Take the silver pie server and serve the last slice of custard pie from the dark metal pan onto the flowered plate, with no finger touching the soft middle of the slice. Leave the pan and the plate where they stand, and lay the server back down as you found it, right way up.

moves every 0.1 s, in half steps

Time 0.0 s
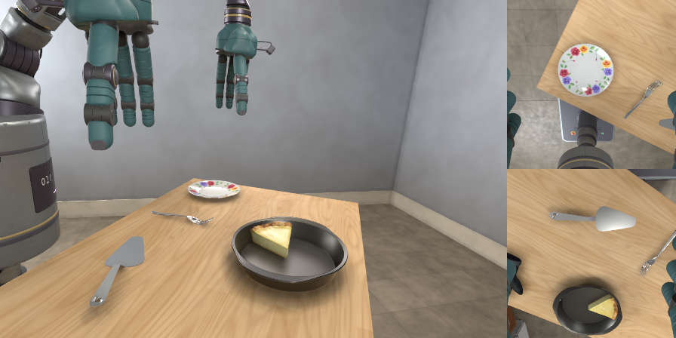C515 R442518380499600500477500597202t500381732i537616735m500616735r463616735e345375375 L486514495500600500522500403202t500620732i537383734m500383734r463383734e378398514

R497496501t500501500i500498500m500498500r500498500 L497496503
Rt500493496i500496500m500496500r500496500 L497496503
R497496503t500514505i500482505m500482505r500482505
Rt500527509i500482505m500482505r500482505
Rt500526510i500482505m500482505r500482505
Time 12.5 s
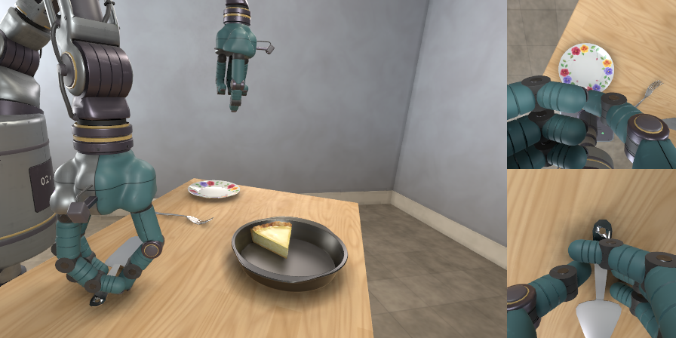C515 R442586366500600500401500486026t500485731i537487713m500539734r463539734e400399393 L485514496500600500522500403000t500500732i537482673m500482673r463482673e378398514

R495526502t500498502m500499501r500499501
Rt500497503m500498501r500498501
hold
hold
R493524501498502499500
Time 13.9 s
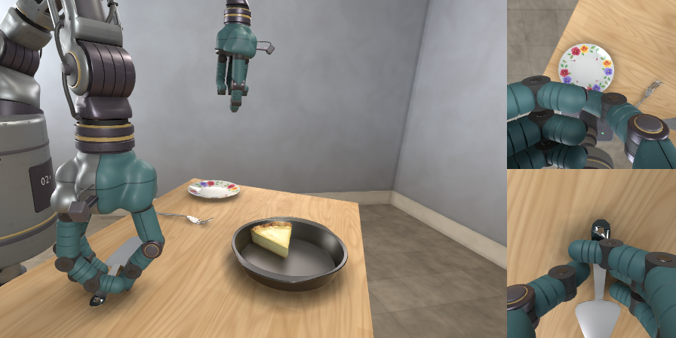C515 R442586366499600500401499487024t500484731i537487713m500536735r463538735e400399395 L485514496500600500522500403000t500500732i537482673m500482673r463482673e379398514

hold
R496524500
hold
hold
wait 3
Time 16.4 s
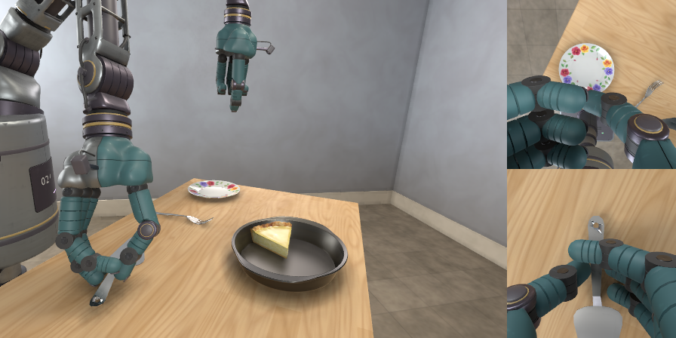C515 R440582368513592463401509488018t500484732i537487713m500531737r463534731e401401438 L485514496500600500522500403000t500500732i537482673m500482673r463482673e379398514

R507512494476502485500r500496503
R508514493482502487500r500499503
Rr500503503
Rr500509504
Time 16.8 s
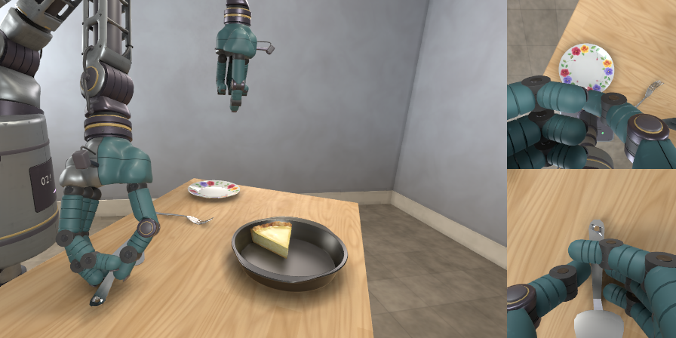C515 R440582367516589457401511487018t500484732i537487713m500531737r463529730e402405449 L485514496500600500522500403000t500500732i537482673m500482673r463482673e379398514

Rr500513504
Rr500498503 L499498497
Rr500498502
hold
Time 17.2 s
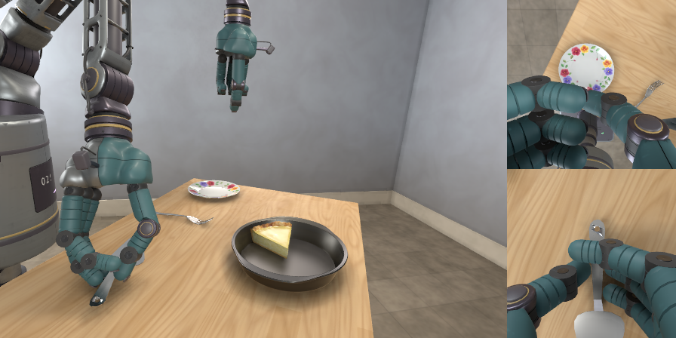C515 R440582367516589457401511487018t500484732i537487713m500531737r463528729e402406450 L485514496500600500522500403000t500500732i537482673m500482673r463482673e379398514

hold
hold
R508510497
Rr500501502
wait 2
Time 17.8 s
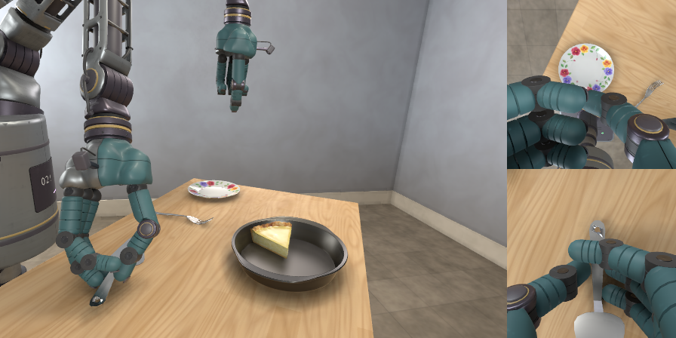C515 R441582367516588456402512487018t500484732i537487713m500531737r463527728e402406450 L485514496500600500522500403000t500500732i537482673m500482673r463482673e379398514

hold
hold
Rr500501502
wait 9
Rr500501502
hold
hold
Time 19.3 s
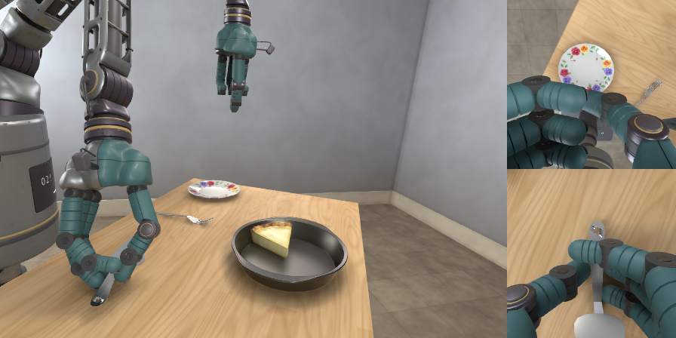C515 R441583366517588456402512487018t500484732i537487713m500531737r463526727e402407450 L485514496500600500522500403000t500500732i537482673m500482673r463482673e379398514

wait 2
Rr500501502
R503502499501500494500
R503494497507498490500
R500484496512498488500
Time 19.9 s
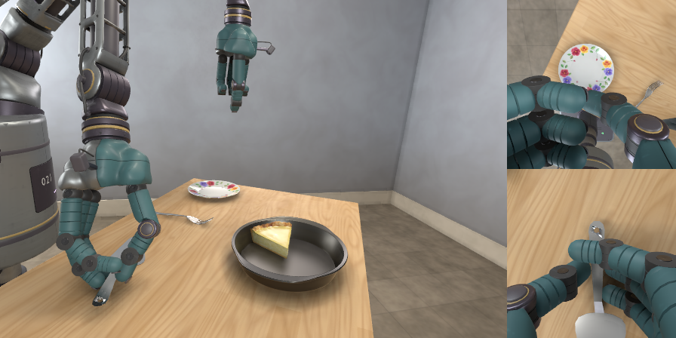C515 R442582366519589458402515486018t500484732i537487713m500531737r463526728e402404444 L486514496500600500522500403000t500500732i537482673m500482673r463482673e378398514

R495474496515498487500
R495468498519496487500
R495466498521496488500
R495468498520496489500
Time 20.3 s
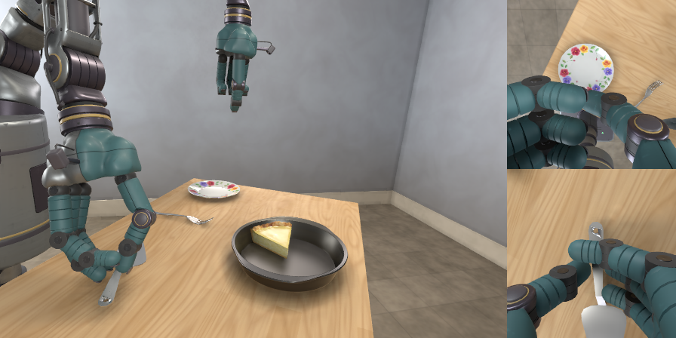C515 R441577366528591470404525487018t500484732i537487713m500531737r463527729e394391417 L486514495500600500522500403000t500500732i537482673m500482673r463482673e378398514

R496472498518496490500
R498478499514498493500
R498488499508498497500 L498498504
R497494501
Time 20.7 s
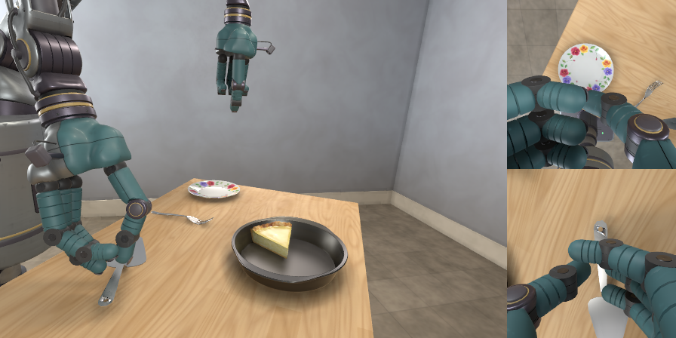C515 R442574366533592479406531487018t500484732i537487713m500531737r463527729e385386400 L486514495500600500522500403000t500500732i537482673m500482673r463482673e378398514

hold
hold
Rm500507498r500511504
Rr500510504
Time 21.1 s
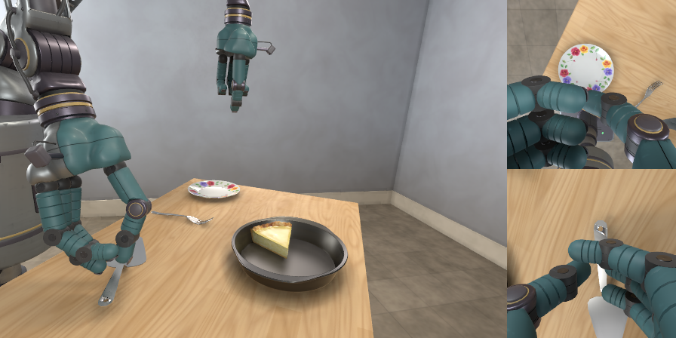C515 R442574366533592479406531487018t500484732i537487713m500531737r463527729e384386399 L486514495500600500522500403000t500500732i537482673m500482673r463482673e378398514

Rm500507498 L497496501
Rm500504499r500505503
Rm500502499
hold
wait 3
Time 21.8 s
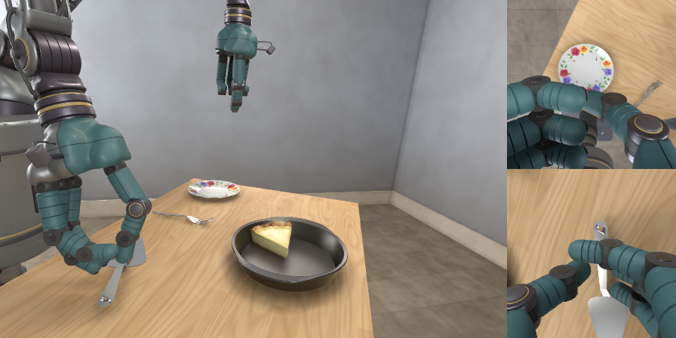C515 R442574366533592480406531487026t500484732i537487713m500538735r463539735e384386399 L486514495500600500522500403000t500500732i537482673m500482673r463482673e378398514

R499498502504498506500
R504502502507496514500
R509506500512494521500
R511508500514492526500
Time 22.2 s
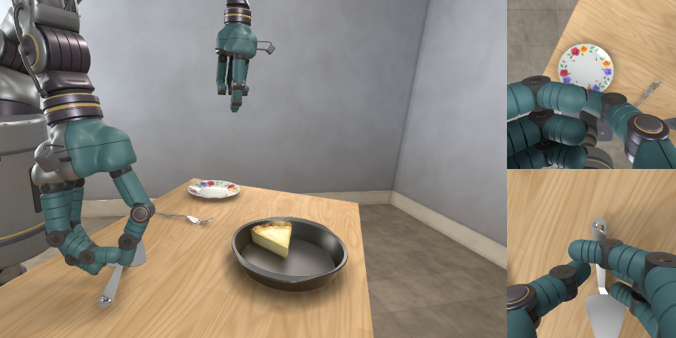C515 R442575366525596485404523486026t500484732i537487713m500539735r463539735e386387397 L486514495500600500522500403000t500500732i537482673m500482673r463482673e378398514

R510508498514492526500
R511510500514492526500
R508514501513492524500
R505516502511494518500
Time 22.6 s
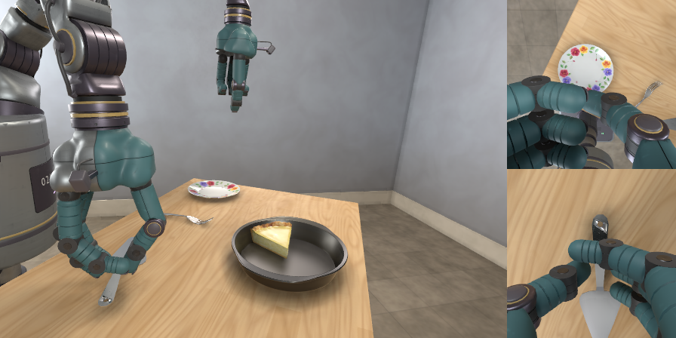C515 R444579366505600496402504482026t500484732i537487713m500539735r463539735e393393394 L486514495500600500522500403000t500500732i537482673m500482673r463482673e378398514

R504522502508496510500
R500526500
R497524501
R497514503
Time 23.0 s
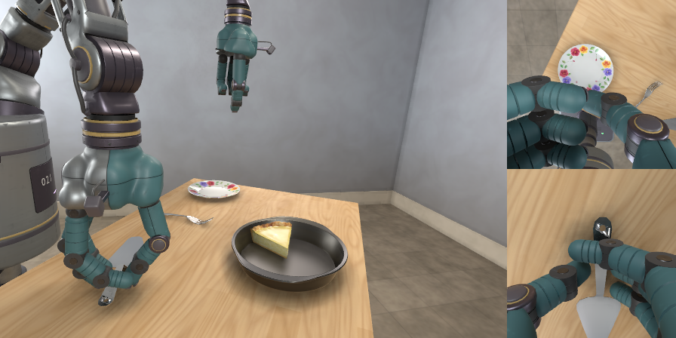C515 R445585366499600500402499480026t500484732i537487713m500539735r463539735e398398392 L486514495500600500522500403000t500500732i537482673m500482673r463482673e378398514

R497504503
hold
R497496501
hold
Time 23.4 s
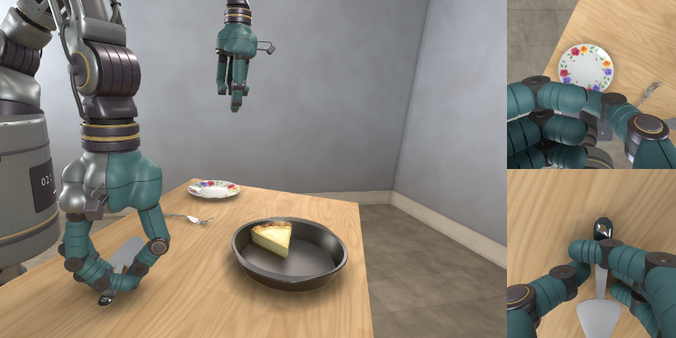C515 R445586367500600500402500480026t500484732i537487713m500539735r463539735e399399391 L486514495500600500522500403000t500500732i537482673m500482673r463482673e378398514

Rm500491501
Rm500493502
Rm500493502
Rm500493502
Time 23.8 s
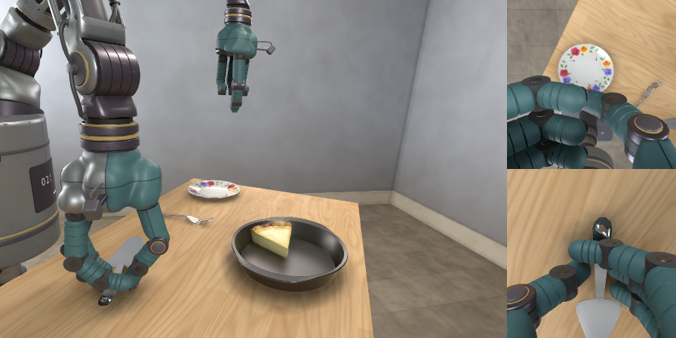C515 R445585366500600500402500480020t500484732i537487713m500533736r463539735e399399391 L486514495500600500522500403000t500500732i537482673m500482673r463482673e378398514

Rm500493502
Rm500493501
Rm500492501
Rm500491500
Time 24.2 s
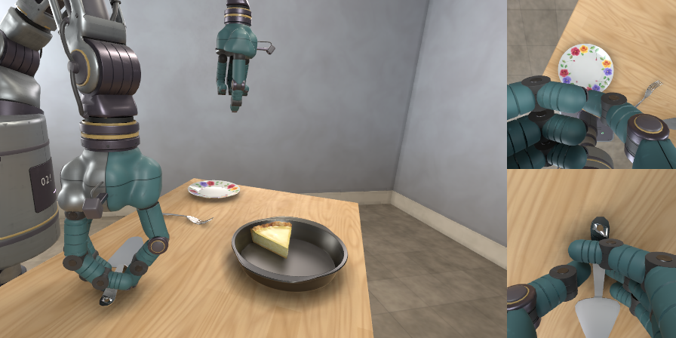C515 R444585367499600500402499480016t500484732i537487713m500529738r463539735e399399392 L486514495500600500522500403000t500500732i537482673m500482673r463482673e379398514

hold
hold
Rm500495499
hold
Rt500501500
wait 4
Rt500502500
hold
hold
Rt500501499
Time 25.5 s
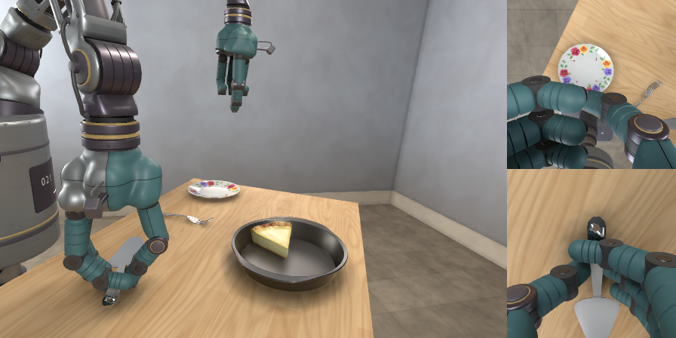C515 R444585367499600500402499480011t500485732i537487713m500524738r463539735e399399392 L486514495500600500522500403000t500500732i537482673m500482673r463482673e379398514

hold
hold
R499496502495500498500t500500499
R500488504489500495500t500499499
R498484505484502493500m500495500
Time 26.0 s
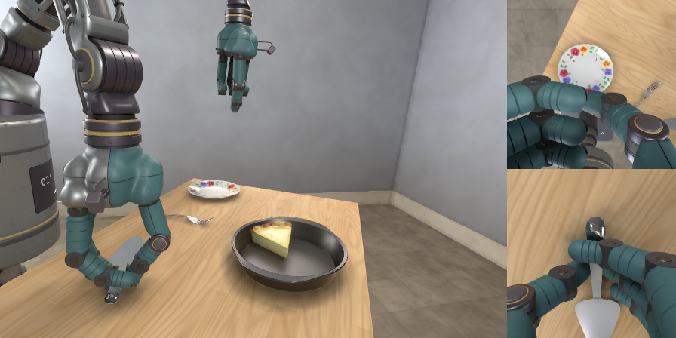C515 R445584367501600497402500480010t500484731i537487713m500523738r463539735e399398395 L486514495500600500522500403000t500500732i537482673m500482673r463482673e378398514

R495484506478502490500m500495500 L494496504
R495488506474502488500t500501500m500494499
R495490506473502486500t500502501m500494499 L497496503
R495492506473502486500t500504501m500494499
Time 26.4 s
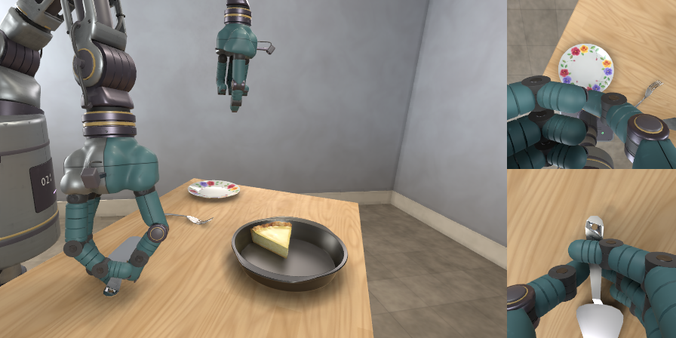C515 R444582367511597479402507481006t500484732i537487713m500518738r463539735e399396413 L486514495500600500522500403000t500500732i537482673m500482673r463482673e378398514

R497492507473502488500t500505501m500494499
R498490505473502488500
R498490505474502488500
R496492505478502490500
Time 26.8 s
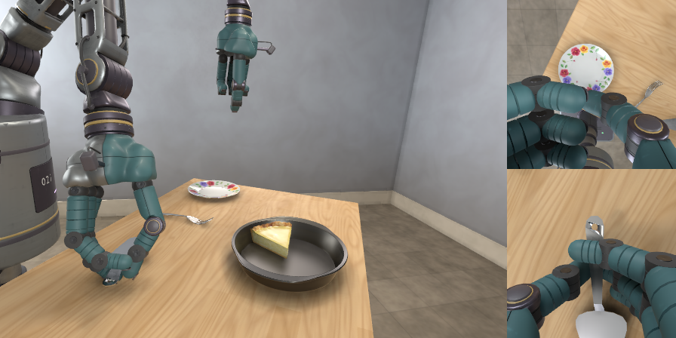C515 R445581367519591463403513481000t500487733i537487713m500514738r463539735e400400437 L486514495500600500522500403000t500500732i537482673m500482673r463482673e379398514

R495494502482502492500e508540594
R497496501t500496499m500497500
Rm500495499
Rm500494499
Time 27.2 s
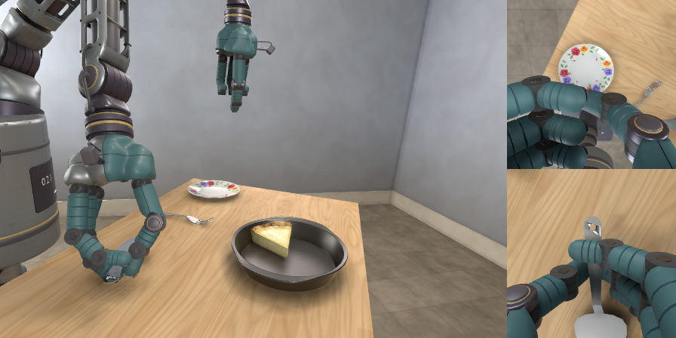C515 R444580367521588457403514481000t500484732i537487713m500511738r463539734e400404448 L486514495500600500522500403000t500500732i537482673m500482673r463482673e378398514

R498496499498500499500t500497499m500494499
Rt500499499m500495499
R497498501t500501499
Rt500502500m500497499r500491501
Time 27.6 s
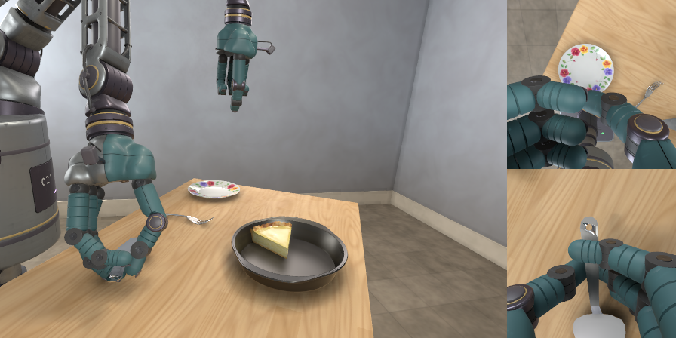C515 R445580367521588457403514481000t500482732i537487713m500508737r463539734e400404449 L486514495500600500522500403000t500500732i537482673m500482673r463482673e378398514

Rr500489499
Rr500490499
Rt500502500r500495499
hold
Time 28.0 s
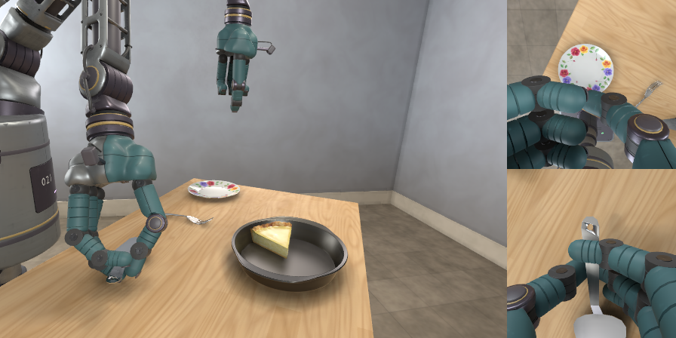C515 R445580367521588457403514481000t500483732i537487713m500508737r463528734e401404449 L486514495500600500522500403000t500500732i537482673m500482673r463482673e378398514

hold
hold
hold
hold
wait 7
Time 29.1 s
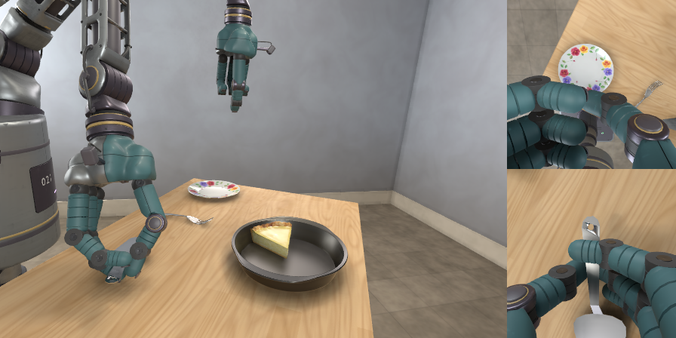C515 R445580367521588457403514481000t500483732i537487713m500508737r463528734e401404449 L486514495500600500522500403000t500500732i537482673m500482673r463482673e378398514

hold
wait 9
R496488500505498498500
R496478500511498494500
R495470496519496491500
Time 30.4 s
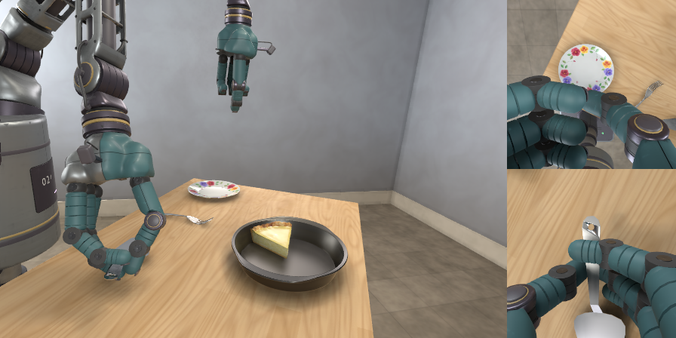C515 R444579367523588459403516480000t500483732i537487713m500508737r463528734e399400442 L486514496500600500522500403000t500500732i537482673m500482673r463482673e378398514

R495468496522496490500
R495466496522496490500
R496466498522496490500
R496470498521496492500
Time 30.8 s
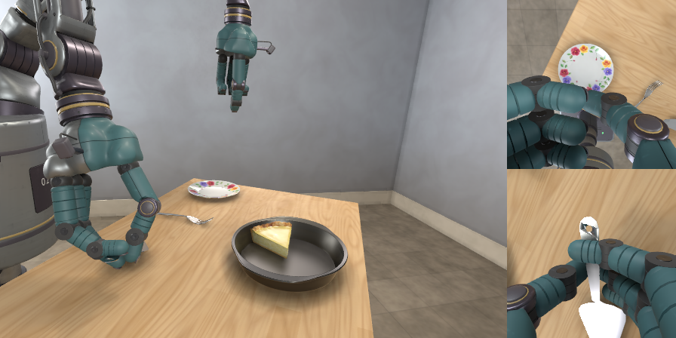C515 R444574367530591473405525481000t500483732i537486713m500508737r463528734e388387413 L486514495500600500522500403000t500500732i537482673m500482673r463482673e378398514

R496476498517496492500i500501500
R498482499i500502501
Ri500503501
R500494504503500499500i500504502
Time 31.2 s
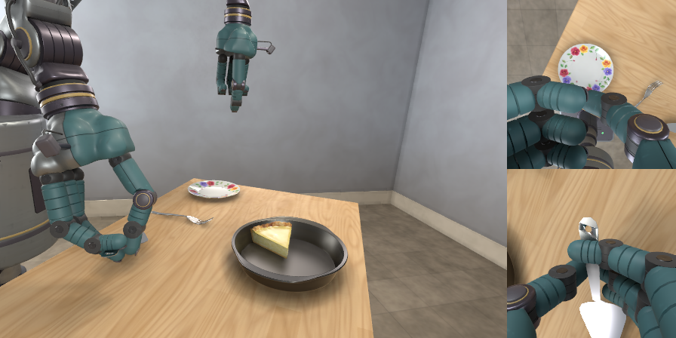C515 R444570367534592481407531481000t500483732i537486712m500509738r463528734e381384399 L486514495500600500522500403000t500500732i537482673m500482673r463482673e378398514

Ri500504503 L497498503
R496496500i500503503
R496498500
R497504503496500505500
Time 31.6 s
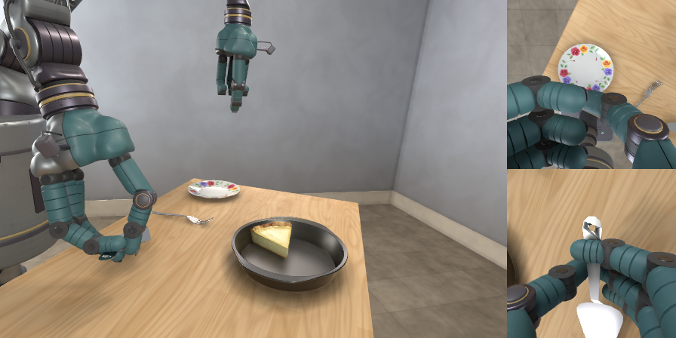C515 R444570367535592482407531482000t500483732i537489714m500509738r463528734e381384397 L486514495500600500522500403000t500500732i537482673m500482673r463482673e378398514

R498510505489502506500
R500516509481504507500
R501522507478504510500
R501522507475506511500e568560660
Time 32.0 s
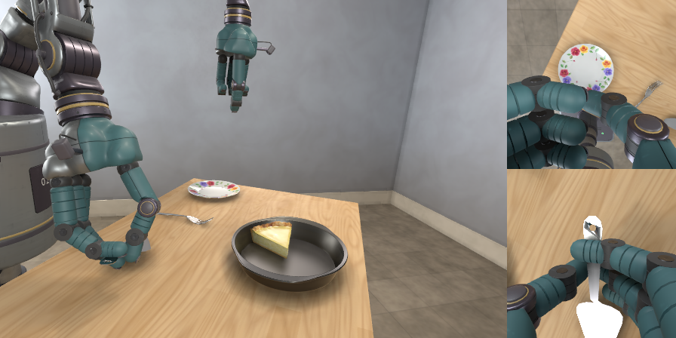C515 R444574367529592472405524480000t500483732i537489714m500509738r463528734e391389418 L486514495500600500522500403000t500500732i537482673m500482673r463482673e378398514

R498522505475506511500e557568660
R498518504479504508500i500497498e543568642
R498512504484502506500
R497504501490502502500
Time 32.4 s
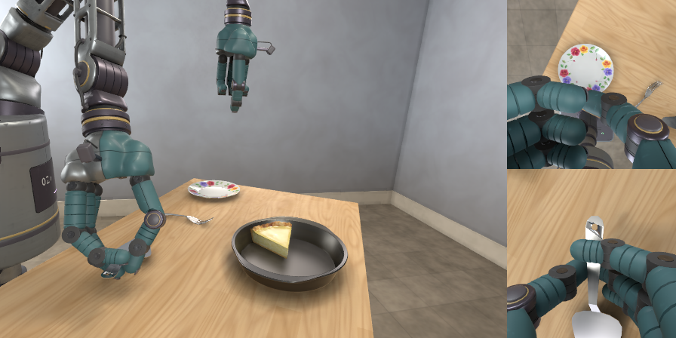C515 R444579367522589459403515480000t500483732i537489714m500508738r463528734e399401444 L486514495500600500522500403000t500500732i537482673m500482673r463482673e378398514

L497496501
hold
R497496501
Rr500493502
